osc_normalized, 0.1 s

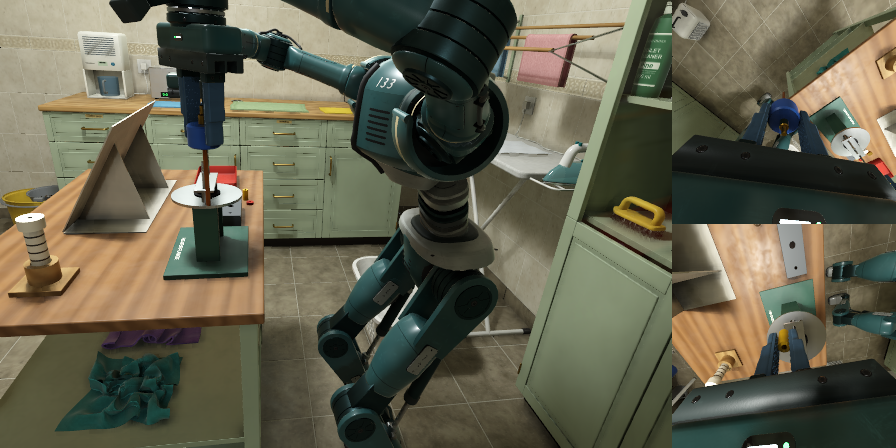R 492 -115 267, -1 0 -100, -100 -4 1, 15. L 421 318 356, 1 0 -100, 62 -79 0, 39. Base. Camera 343 859 469, -16 -90 -40, -99 15 6

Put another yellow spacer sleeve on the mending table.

[0.021, -0.131, -0.066, 0.000, 0.000, 0.000, 1.00, 0.000, 0.000, 0.000, 0.000, 0.000, 0.000, 1.00, 0.000, 0.000, 0.000]
